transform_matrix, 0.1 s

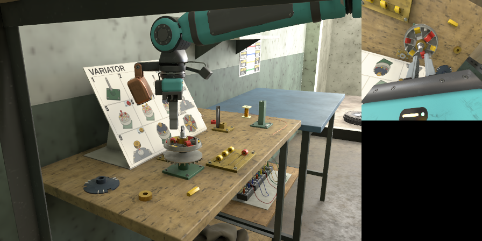R 597 -172 134, 1 0 -100, -13 99 0, 15. Camera 455 563 344, 16 -95 -26, -99 -16 -2
matrix: -0.992 -0.126 0.005 0.597 -0.126 0.992 0.001 -0.172 -0.005 0.000 -1.000 0.134; gripper: 0.015

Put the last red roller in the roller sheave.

matrix: -0.997 -0.063 0.054 0.574 -0.064 0.998 -0.008 -0.184 -0.053 -0.012 -0.999 0.159
